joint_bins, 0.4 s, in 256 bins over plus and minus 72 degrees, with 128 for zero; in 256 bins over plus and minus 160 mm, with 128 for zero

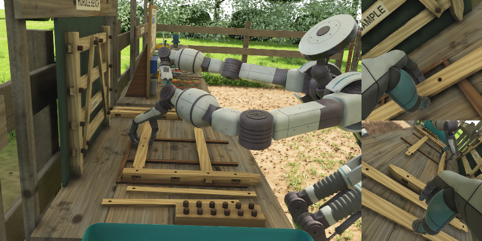R joints 126 42 -70 22 107 -109 -103, 851 -583 116, -1 0 -100, -1 100 0, 54, tips 22 20 153, 30 95 155, 5 95 155. L joints 117 27 -80 82 50 -72 57, 944 39 32, 2 -1 -100, -100 1 -2, 39, tips 21 -28 153, 30 -86 155, 6 -87 155. Torso joints 279. Base. Camera 834 1540 588, -3 -96 -29, -100 2 5

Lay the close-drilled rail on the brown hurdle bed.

128 128 128 129 128 128 128 117 128 128 128 128 128 128 128 128 128 127 131 129 129 128 129 126 50 128 128 128 128 128 128 128 128 128 128 128 128 128
